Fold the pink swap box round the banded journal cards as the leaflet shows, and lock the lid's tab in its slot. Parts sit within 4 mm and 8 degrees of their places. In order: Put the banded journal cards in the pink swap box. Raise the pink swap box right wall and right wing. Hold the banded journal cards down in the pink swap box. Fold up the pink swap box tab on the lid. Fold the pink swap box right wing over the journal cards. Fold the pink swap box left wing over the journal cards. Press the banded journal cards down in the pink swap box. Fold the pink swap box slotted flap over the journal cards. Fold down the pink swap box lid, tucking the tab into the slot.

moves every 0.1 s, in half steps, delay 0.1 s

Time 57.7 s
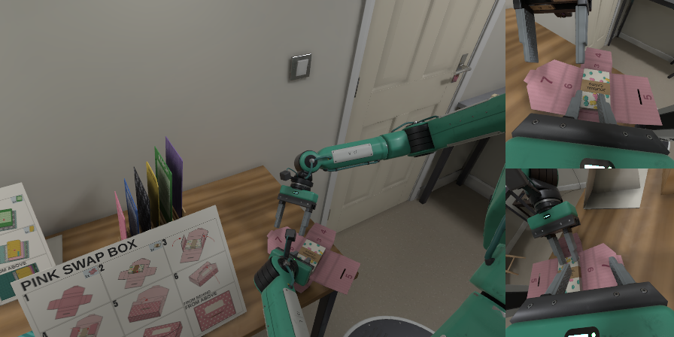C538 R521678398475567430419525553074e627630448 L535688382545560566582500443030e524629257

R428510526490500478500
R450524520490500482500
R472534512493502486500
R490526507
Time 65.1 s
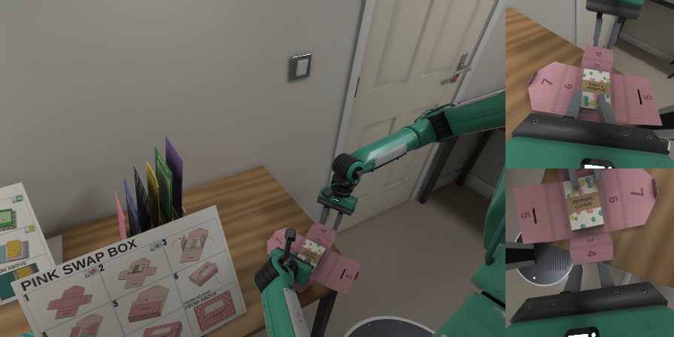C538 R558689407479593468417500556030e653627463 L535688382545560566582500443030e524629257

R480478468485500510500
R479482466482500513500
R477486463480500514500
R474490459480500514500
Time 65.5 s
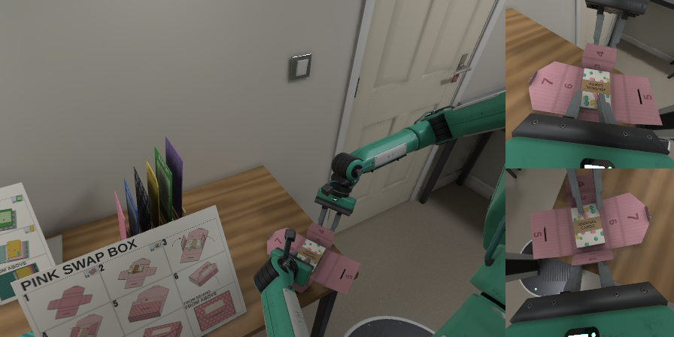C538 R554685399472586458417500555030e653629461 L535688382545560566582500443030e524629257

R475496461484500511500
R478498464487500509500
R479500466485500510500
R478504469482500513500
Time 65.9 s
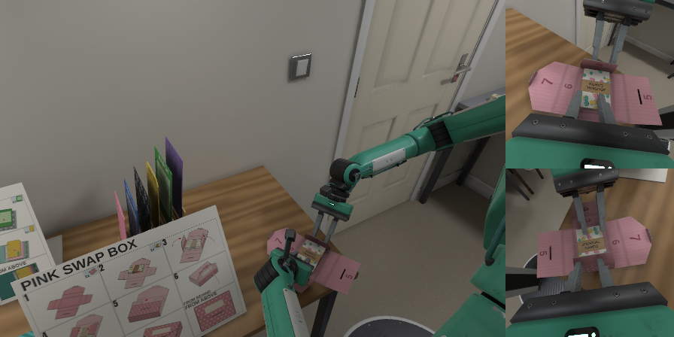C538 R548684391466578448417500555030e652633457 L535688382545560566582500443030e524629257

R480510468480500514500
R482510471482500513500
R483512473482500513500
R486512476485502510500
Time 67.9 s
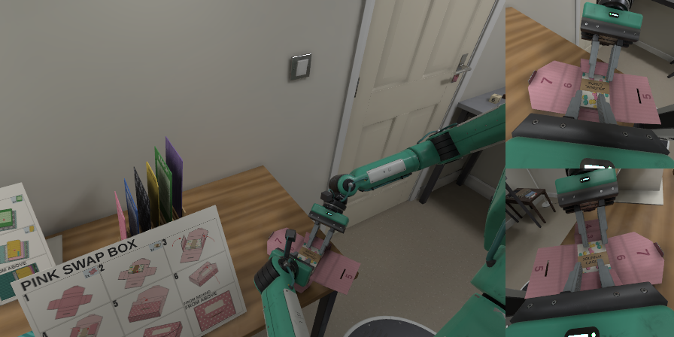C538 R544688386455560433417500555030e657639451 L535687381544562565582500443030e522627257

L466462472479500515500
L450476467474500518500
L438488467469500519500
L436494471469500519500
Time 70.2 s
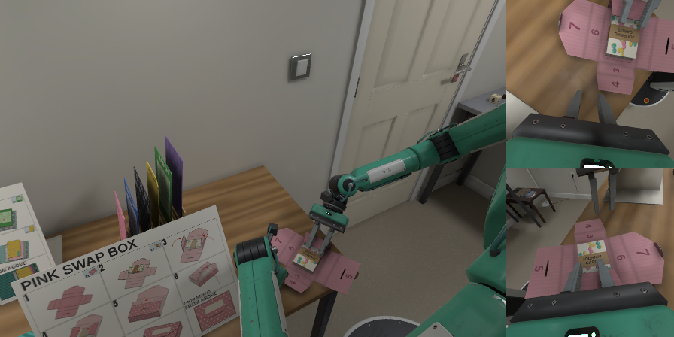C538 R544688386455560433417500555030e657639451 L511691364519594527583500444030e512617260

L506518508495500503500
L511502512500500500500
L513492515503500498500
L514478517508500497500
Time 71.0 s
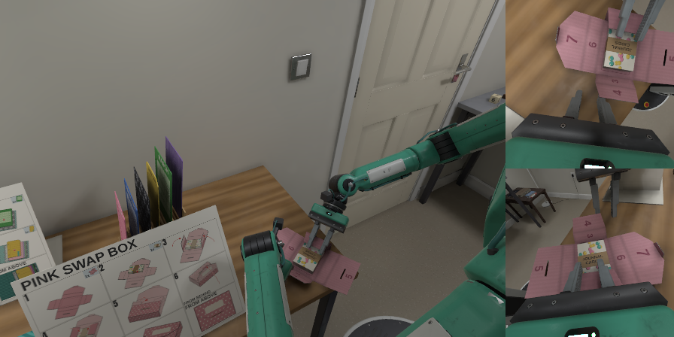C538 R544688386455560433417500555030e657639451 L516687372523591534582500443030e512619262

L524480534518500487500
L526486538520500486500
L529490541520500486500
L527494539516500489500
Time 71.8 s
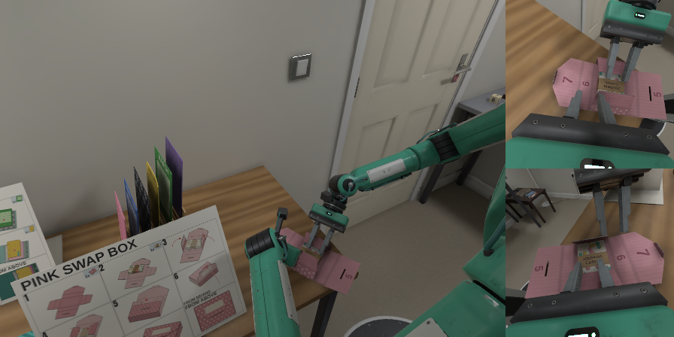C538 R544688386455560433417500555030e657639451 L527684387538575555582500443030e517627266

L523510530521500488500
L522512528519500489500
L519512523515500490500
L511512516508500494500
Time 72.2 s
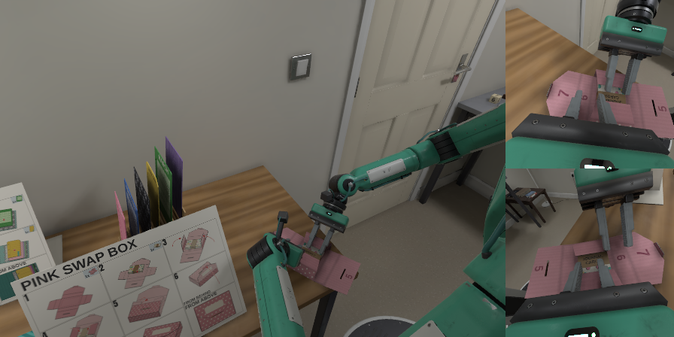C538 R544688386455560433417500555030e657639451 L531687393544563564582500443030e522632268

L505512507503500498500
L499508496
L493502486
L489500481
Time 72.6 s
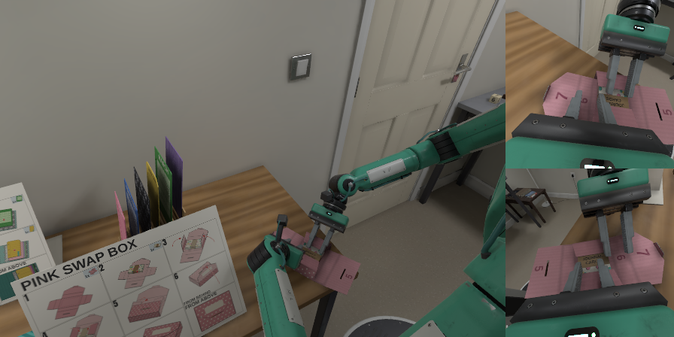C538 R544688386455560433417500555030e657639451 L530688393545561565582500443030e523633268

L489500481
L494504487
L497510495
L498510497
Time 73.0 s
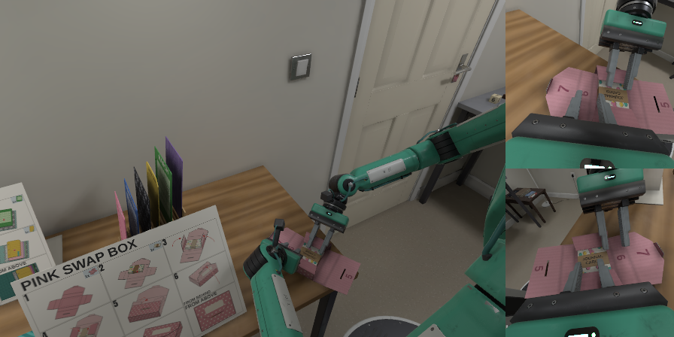C538 R544688386455560433417500555030e657639451 L529689390545561565582500443030e523632266

hold
hold
R506494505505500497500
R509472503508500497500
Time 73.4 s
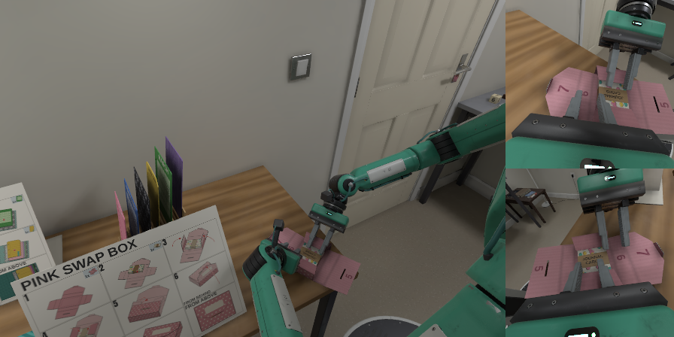C538 R545688386456561434417500556030e657639451 L529689390546560565582499443030e523632266

R515444497513500501500
R525432490517500503500
R543440478520500508500
R558460467522500514500
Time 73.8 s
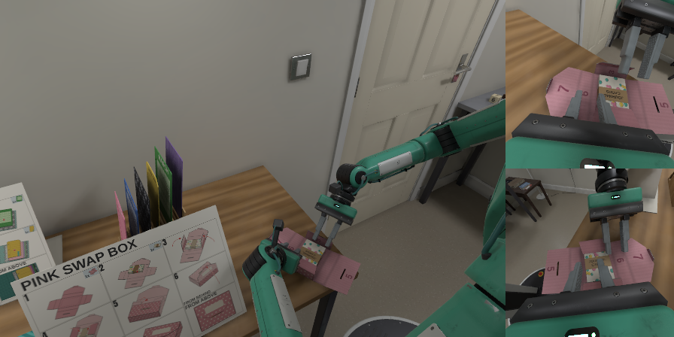C538 R550676384454567442417491556030e660635456 L529689390546560565582499443030e523632266

R572482457523500518500
R576496452520500522500
R568514455518500522500
R559528462518500522500
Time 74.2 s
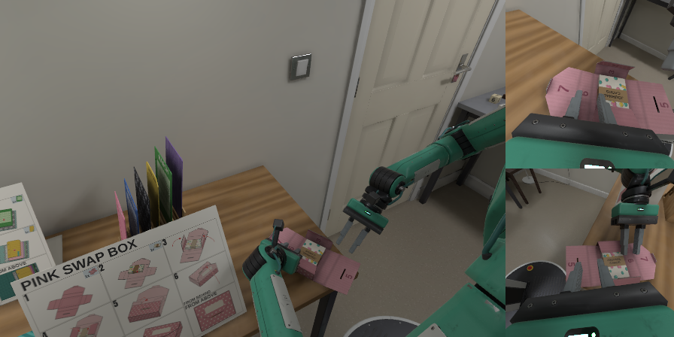C538 R565675375443567452421470553030e675639452 L529689390546560565582499443030e523632266

R541542471515500519500
R525546483510500515500
R513532494
hold
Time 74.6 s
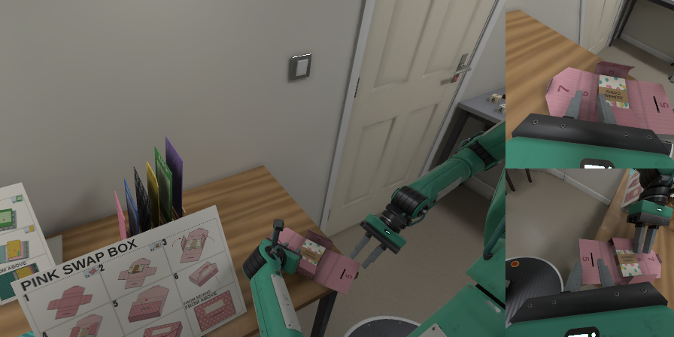C538 R572683371436564457425458550030e685643445 L529689390546560565582499443030e523632266

hold
hold
hold
R497512499502502499521
R494524502
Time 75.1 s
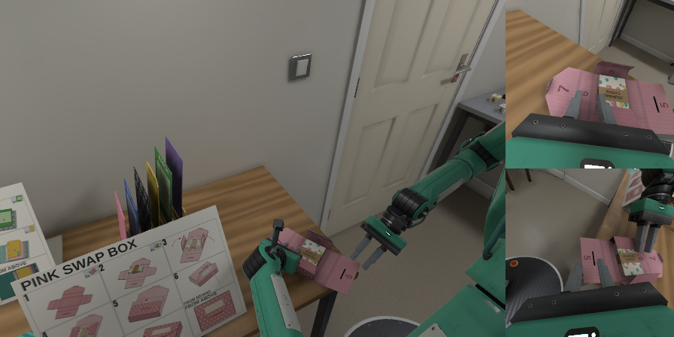C538 R571684371436564458425458551034e685643444 L529689390546560565582499443030e523632266

R494528502
R493524505
R487512509
R480502514
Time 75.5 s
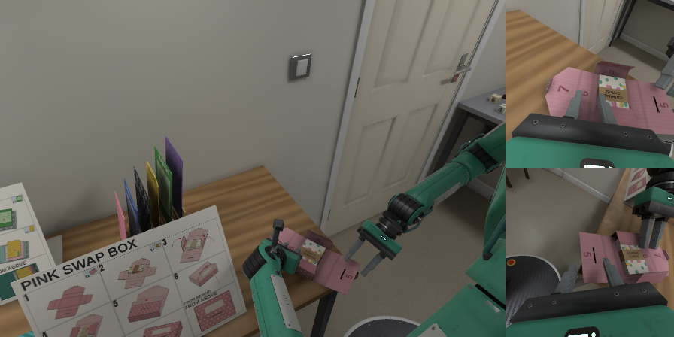C538 R569689373436564458425458551051e684644444 L529689390546560565582499443030e523632266

R482490510
R489480505
R489468508
R487462509
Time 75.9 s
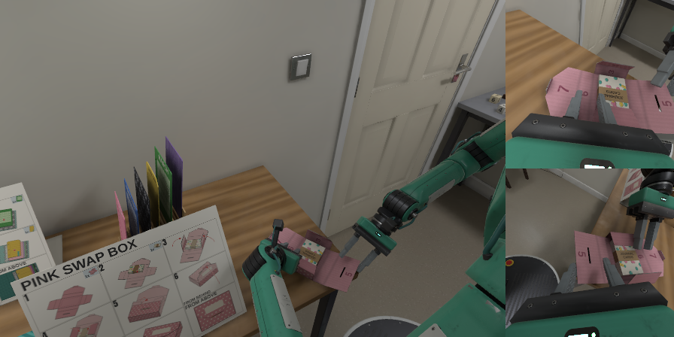C538 R566685374436564458425458551051e681643446 L529689390545561565582499443030e523632266

R479456515
R471452518
R463454523494502495500e454478532
R461462527488502486500e444472539
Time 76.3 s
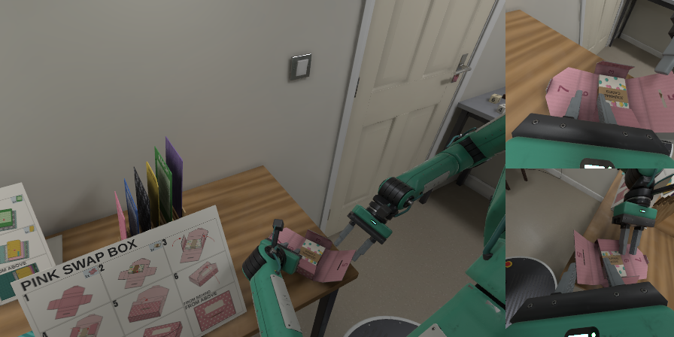C538 R561676378437565457424460552051e675640450 L529689390545561565582499443030e523632266

R467476526489504484500
R477490519490508485500
R483496514491512487500
R484498516489514488500
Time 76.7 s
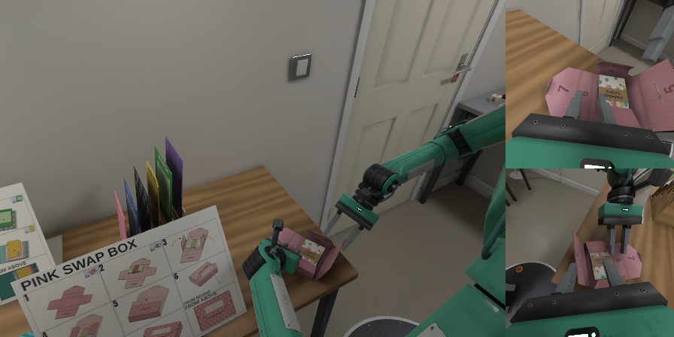C538 R555673383442568455423474559051e668637454 L529689390546561565582499443030e523632266

R484502523487518485500 L500510497
R483508531483524483500
R488514535482526481500
R495518535479526480500
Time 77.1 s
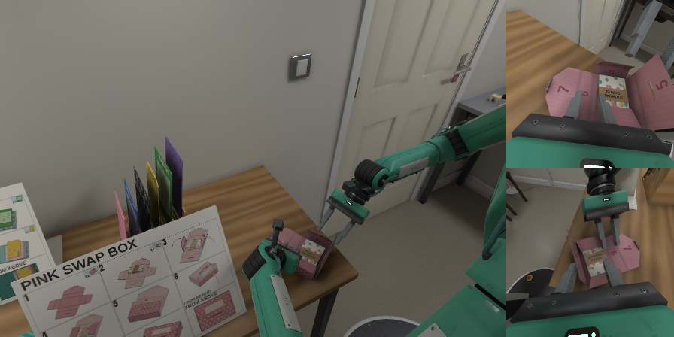C538 R551674389444570456432491573051e667638453 L529689390546560565582499443030e523632266

R501520529479522483500
R502520520479518483500
R497516509479512483500
R491514497480504485500
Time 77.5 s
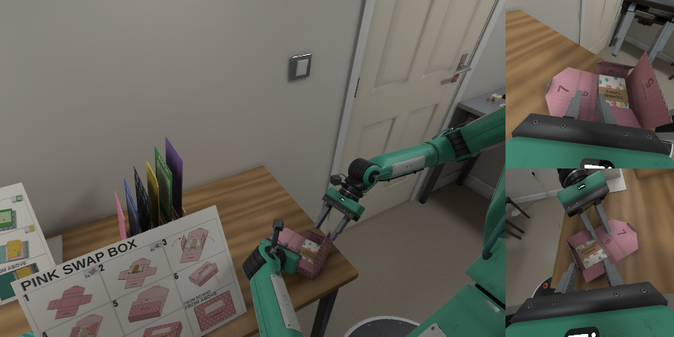C538 R551679394447570451442513581051e668639452 L529689390545561565582499443030e523632266

R486510488484500487500
R484508480486500490500
R480506482490500492500
R480506485491500494500
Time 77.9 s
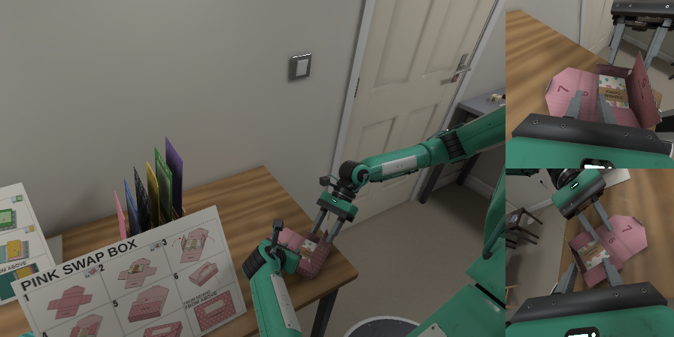C538 R548681391453568444444526578051e662640450 L528689390545561565582499443030e523632266

R478508493
R478512500504502502500
R484514501514502510500
R489514498523500516500
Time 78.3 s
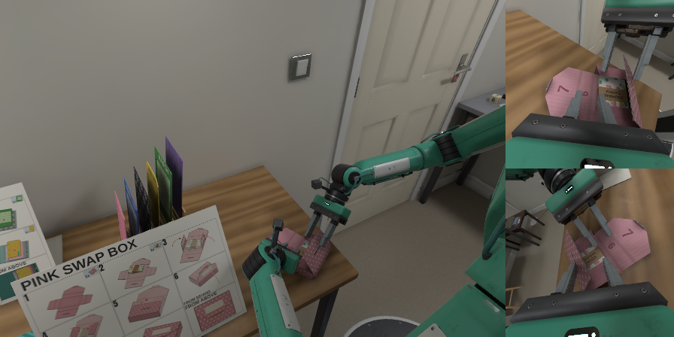C538 R543683390452568445444524579051e659641449 L528689390545561565582499443030e523632266

R494518495527500518500
R498518494525500519500
R502512496516500513500
hold
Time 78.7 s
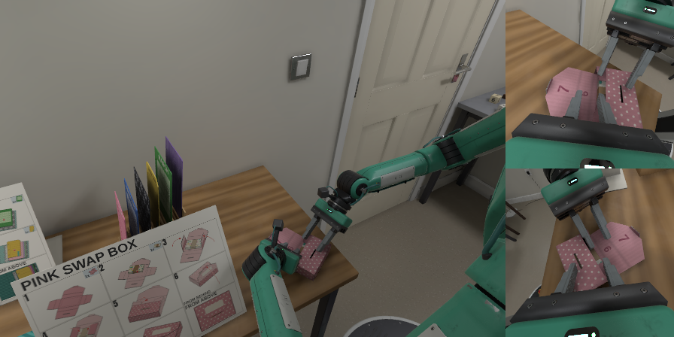C538 R542685389443570457442503581051e661643446 L528689390545561565582499443030e523632266

hold
R502506499502500499500
hold
hold
L502502499
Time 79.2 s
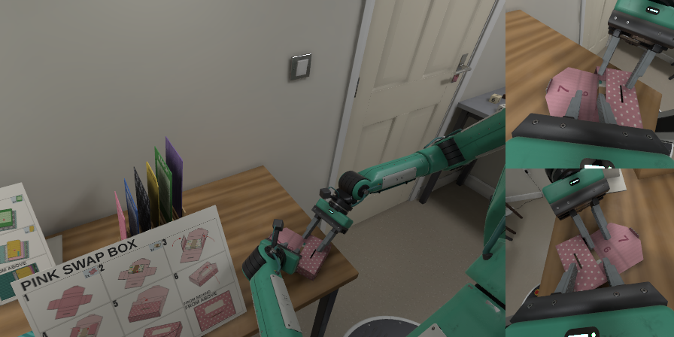C538 R542685389443570457442503581051e661643446 L528689390545561565582499443030e523632266

L500494500
L502478499
L507464495499500503500
L522466482
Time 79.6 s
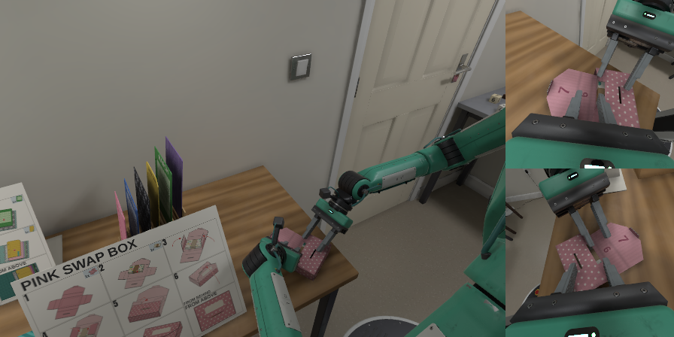C538 R542685389443570457442503581051e661643446 L529685390545562565582500443030e521630265

L538472467497500502500
L553482451495500503500
L560492443495500503500
L560502443495500503500
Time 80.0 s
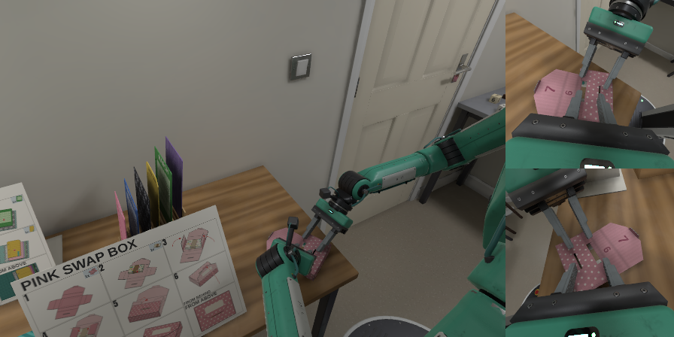C538 R542685389443570457442503581051e661643446 L539681380543565563583500444030e522625255

L553508451495500503500
L538516467
R502504499 L519524482
R502490499 L506524491
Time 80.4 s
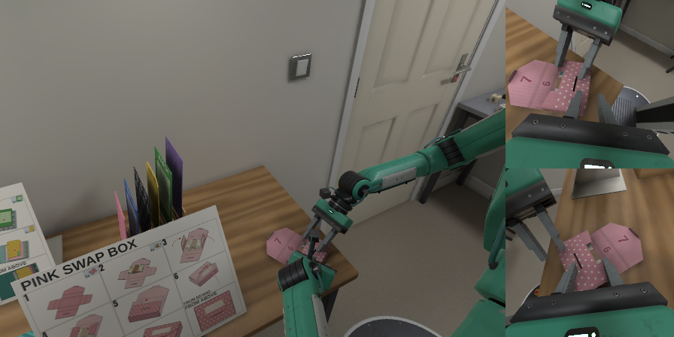C538 R542685389443570457442503581051e661643446 L547684372542567562583500444030e524623249

R502476499 L502520496
R502476499 L502514496
hold
hold
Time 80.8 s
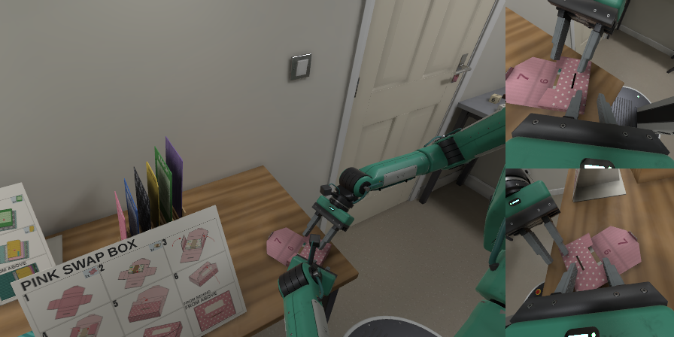C538 R542682389443570457442502581051e660642447 L547685372542566563583501444030e525623248

hold
R477492516495492496460
R452484533492482491460
R433480547489476491462
R424482548488476489500
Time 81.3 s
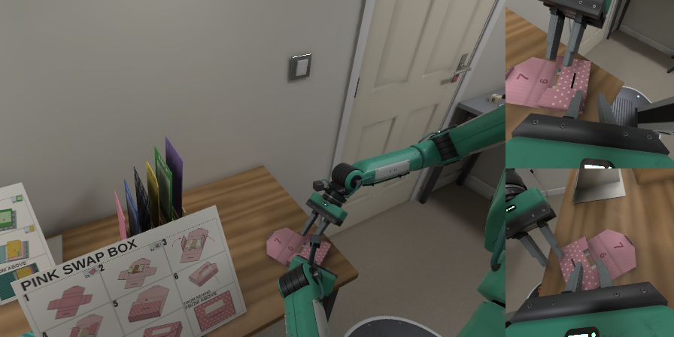C538 R536680393450571450435508576006e649636452 L547685372542566563583501444030e525623248

R415490542488476489500
R414500533489478488500
R416510527490480490500
R421516523492482491500
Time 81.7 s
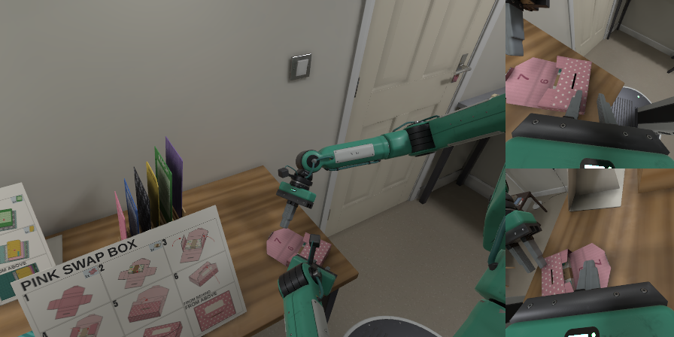C538 R517679402466569436424520562000e624629447 L546685372542566563583501444030e525623248

R444528517495488493500
R469534512498494497500
R490526507
R500510503
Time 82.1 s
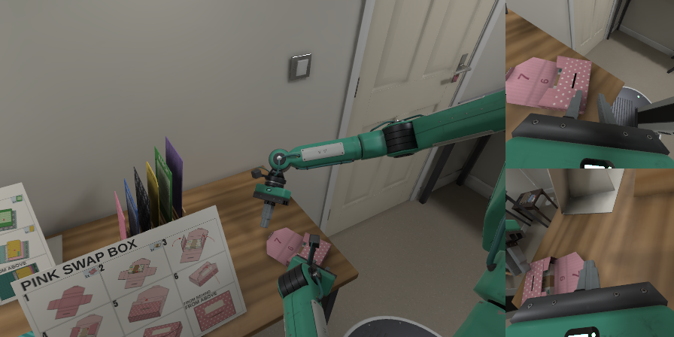C538 R506685405475567430420526554000e610624439 L546685372542566563583501444030e525623248

hold
hold
hold
R504518495502498499500
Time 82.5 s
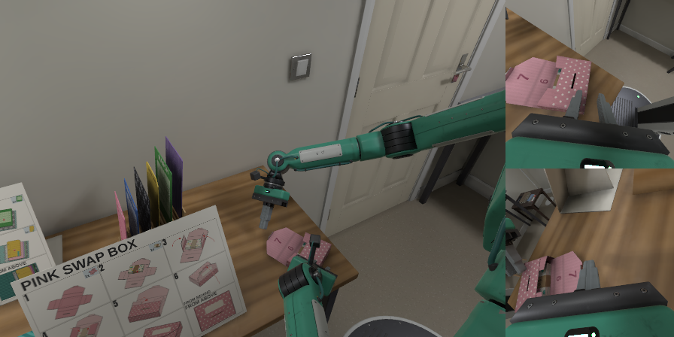C538 R506686405475568431420526555000e610625439 L547685372542566563583501444030e525623248

R508534490502496499500
R510532490
R513520494
R515508494
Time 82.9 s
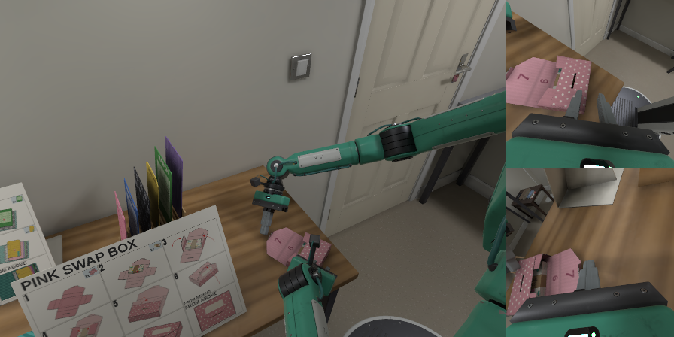C538 R507692403476568431419526553000e609626436 L546685372542566563583501444030e525623248

R514498493
R511488492
R508478494
R509470496
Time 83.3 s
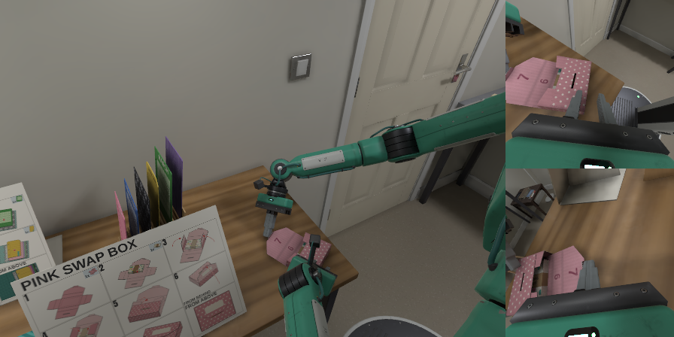C538 R509691402476568431420526554000e613627438 L546685372542566563583501444030e525623248

R516462491
R526450482
R538444474
R544454469
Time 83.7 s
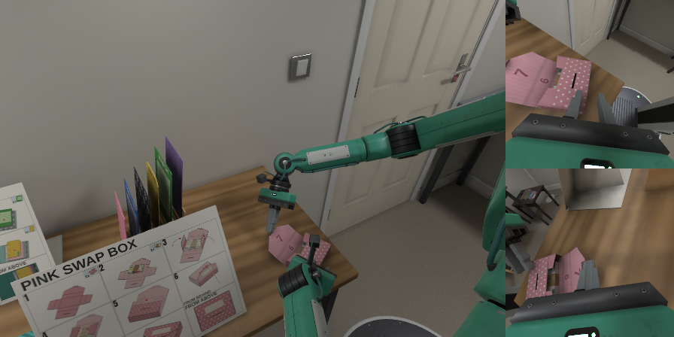C538 R513682400476569431420525554000e620627445 L546685372542566563583501444030e525623248

R544468472e537514515
R542478473
R541488471498500501500
R544496472501500504500
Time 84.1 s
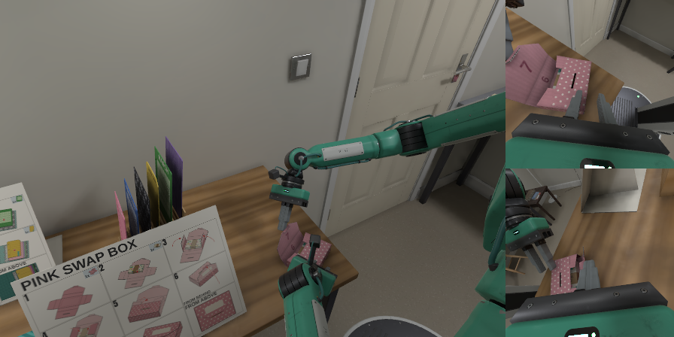C538 R522675394476569431420525554000e628630448 L546685372542566563583501444030e525623248

R545498471504498509500
R542502473509498513500
R532504480510500515500
R526510485510500515500
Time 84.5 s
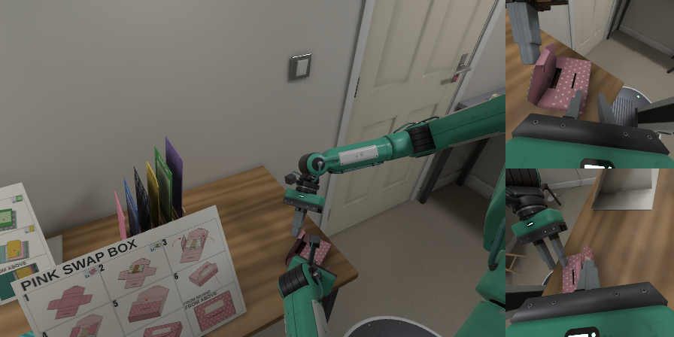C538 R531675388471570435418516555000e637633451 L547685372542566563583501444030e525623248

R522514487510500515500
R519516489510500515500
R516518491507498514500
R511518495506498513500
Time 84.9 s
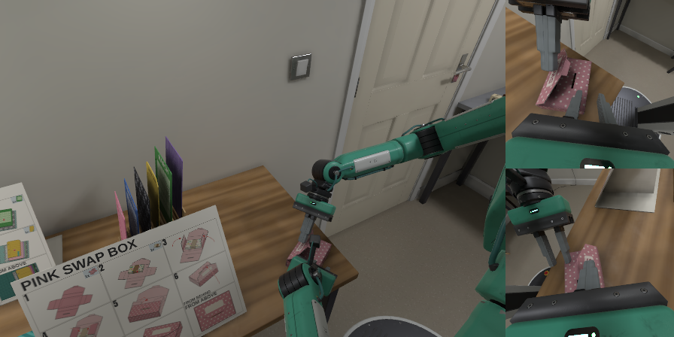C538 R535678385462571440417503555000e643635451 L546685372542566563583501444030e525623248

R508516497506500508500
R504514499
R500510500501500502500
hold
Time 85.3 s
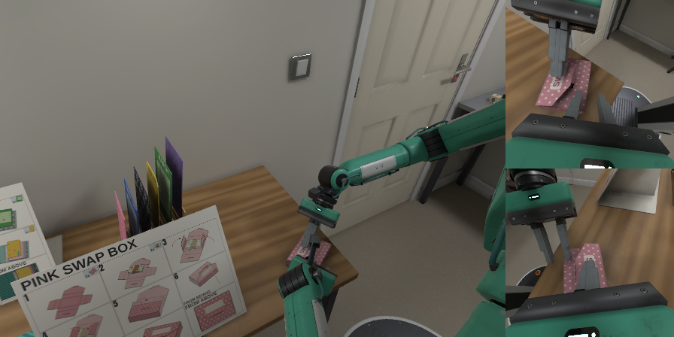C538 R536682384459570442417497555000e645636450 L547685372542566563583501444030e525623248

R500500500
hold
hold
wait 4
R498500501
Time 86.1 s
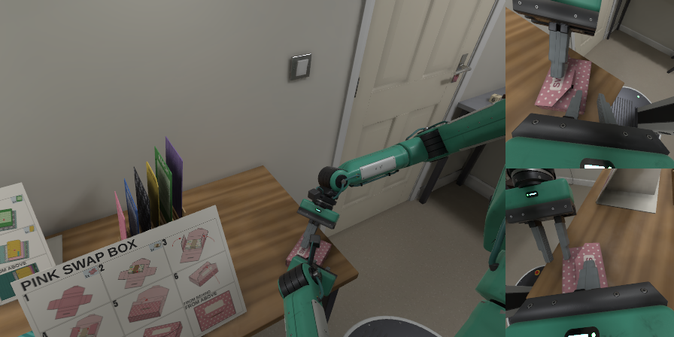C538 R536682384459570442417497555000e645637450 L546685372542566563583501444030e525623248

hold
hold
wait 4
R501500502
hold
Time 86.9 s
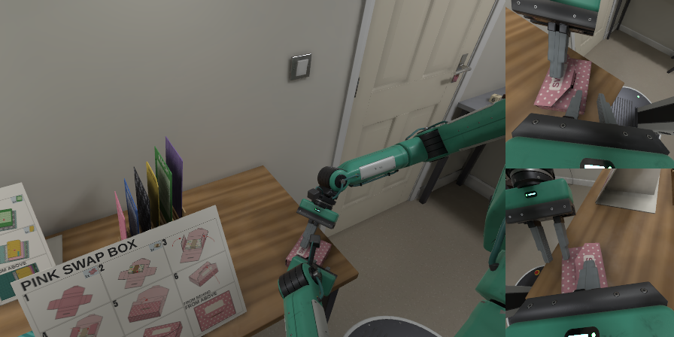C538 R535682385459570442417497555000e645636450 L546685372542566563583501444030e525623248

hold
R500500500
hold
hold
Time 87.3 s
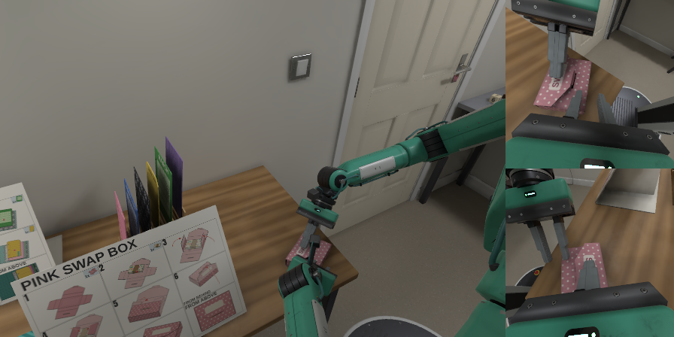C538 R535682385459570442417497555000e645636450 L546685372542566563583501444030e525623248

R503502501
R503504501
hold
R500502500
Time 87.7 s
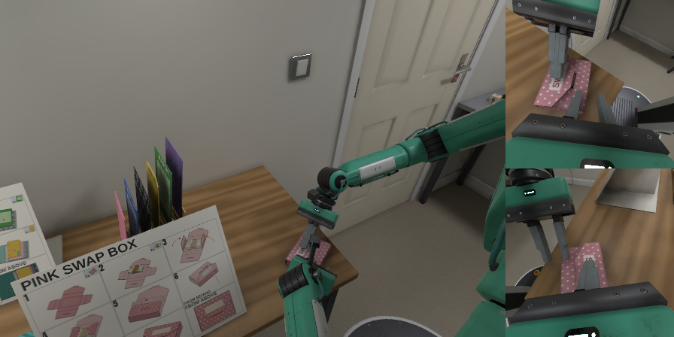C538 R535683385459570442417497555000e645637450 L546685372542566563583501444030e525623248

hold
hold
hold
R502502499
R503504501
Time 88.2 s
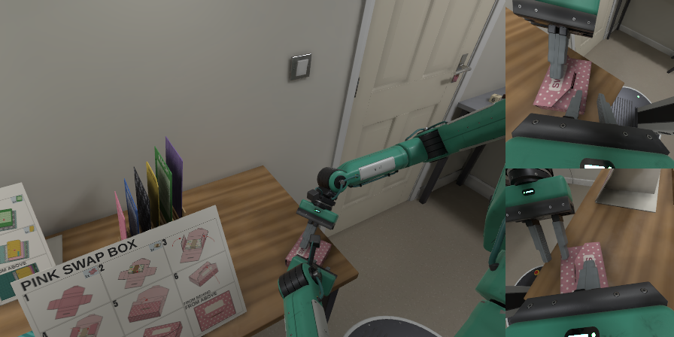C538 R535683385459570442417497555000e645637450 L546685372542566563583501444030e525623248

R504506499
R504506499
R502506499
R502506499
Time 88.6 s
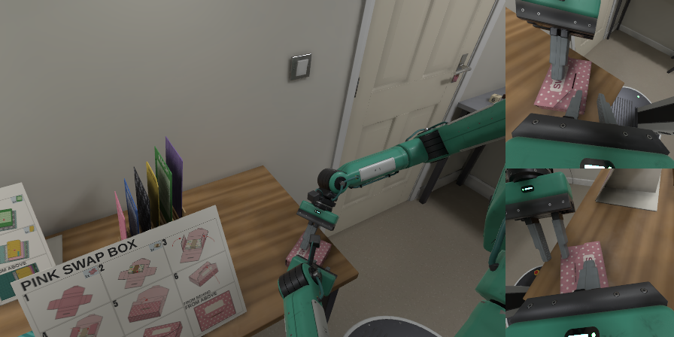C538 R536684385459570442417497555000e645637449 L546685372542566563583501444030e525623248

hold
R500508500
hold
hold
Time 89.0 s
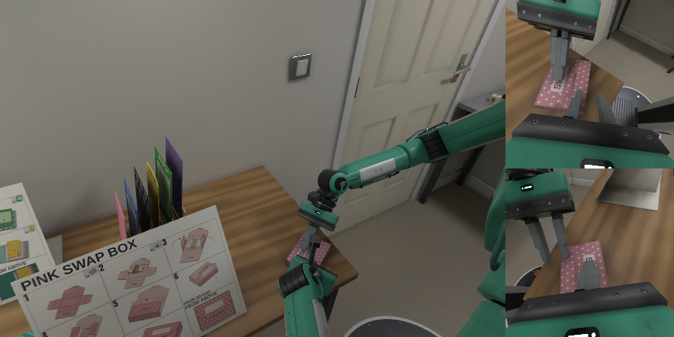C538 R536685384459570442417497555000e645637449 L547685372542566563583501444030e525623248

R510492510503500498540
R522480524505500497540
R542478544507500493540
R562486561508500490540
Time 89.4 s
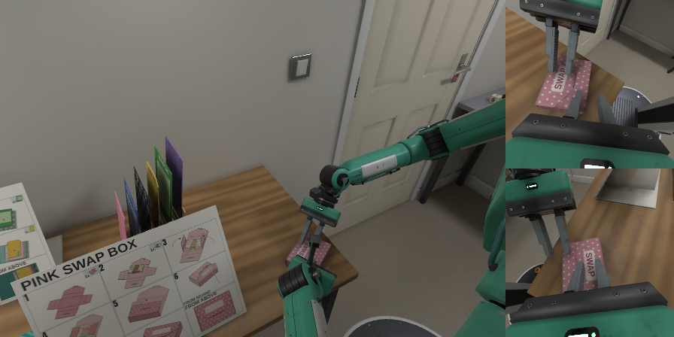C538 R540682390461573444417498555040e649635454 L546685372542566563583501444030e525623248

R566492566508500490536
R558496559509500492500
R537498535505500494500
hold
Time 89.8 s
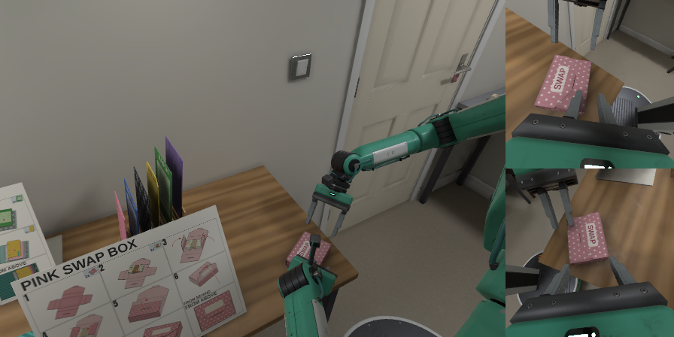C538 R552681402465578448417500555076e659630461 L547685372542566563583501444030e525623248

hold
hold
hold
hold
R503482501500500500514 L502492496494500499540
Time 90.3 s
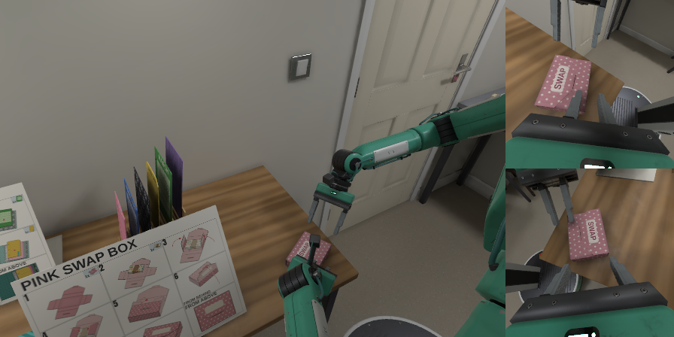C538 R552681401466579448417500555076e659630461 L546685372542566563583501444030e525623248

R503464501500502500500 L497468492496496501540
R510454500498508504500 L484442484500488500540
R518452497495514506500 L473430468502478499528
R528454498491520508500 L462426456502470499500
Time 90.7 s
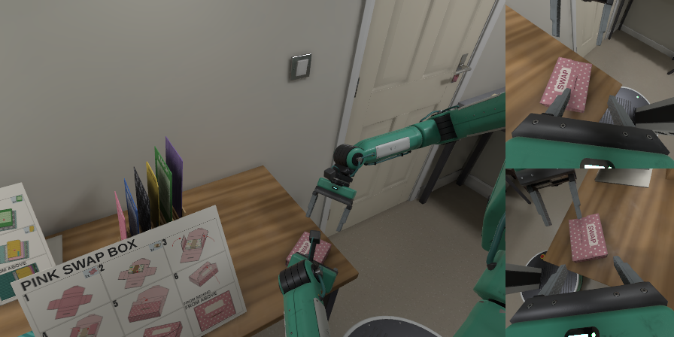C538 R553674402463577449419500558090e662628463 L544677369538566564586500449089e523615242

R532458500488524511500 L456428450502466499500
R534462503488526514500 L455436453503466498500
R533464502489528512500 L464448462504470499500
R530468501490524510500 L480468478
